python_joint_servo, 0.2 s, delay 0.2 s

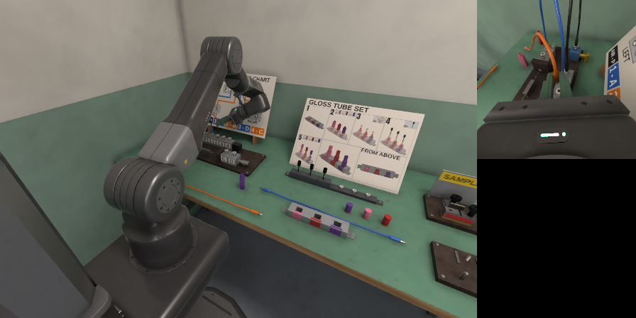R joints -7 68 44 61 92 -116, 664 236 140, -32 84 -43, 94 35 0, 11. Torso joints 489. Base. Camera -140 -344 562, 72 43 -54, 50 -87 -2
arm.servo_j([-0.118, 1.192, 0.769, 1.066, 1.603, -2.026])
arm.gripper.move(0.011)
torso.move(0.489)
base.move(0.000, 0.000, 0.000)

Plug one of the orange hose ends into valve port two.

arm.servo_j([-0.116, 1.245, 0.749, 1.070, 1.593, -2.058])
arm.gripper.move(0.000)
